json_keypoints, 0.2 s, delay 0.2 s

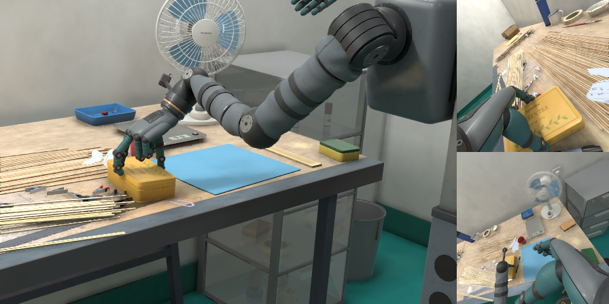R 406 -60 429, 6 84 -55, 84 -33 -42, 96, tips 15 -12 123, 21 106 124, 4 106 125, -13 107 122, -28 104 102. L 538 290 50, 7 3 -100, -18 -98 -5, 86, tips 15 5 125, 24 -96 127, 7 -96 125, -10 -43 56, -22 -42 51. Camera -729 1229 584, 69 -66 -30, -67 -74 6
{"right": {"points": [398.9, -160.3, 494.1, 356.8, -40.6, 453.2, 454.5, -79.3, 404.0], "thumb": [14.9, -12.0, 123.1], "index": [21.1, 105.6, 124.2], "middle": [3.9, 106.3, 125.3], "ring": [-12.5, 106.7, 121.6], "little": [-28.2, 104.3, 102.2]}, "left": {"points": [530.2, 286.3, 169.9, 529.1, 238.1, 47.8, 547.8, 342.7, 52.7], "thumb": [15.5, 5.2, 124.8], "index": [23.5, -96.3, 127.0], "middle": [6.6, -95.9, 124.9], "ring": [-10.0, -42.9, 55.8], "little": [-22.0, -42.2, 50.6]}}

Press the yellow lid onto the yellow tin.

{"right": {"points": [398.6, -160.8, 494.1, 356.6, -41.1, 453.1, 454.3, -79.8, 404.1]}, "left": {"points": [529.7, 285.5, 161.2, 529.6, 244.8, 39.4, 545.7, 334.8, 43.7], "thumb": [17.8, -38.8, 123.7], "index": [22.0, -81.8, 128.9], "middle": [6.2, -74.8, 122.8], "ring": [-10.1, -43.1, 55.7], "little": [-21.6, -42.2, 50.5]}}
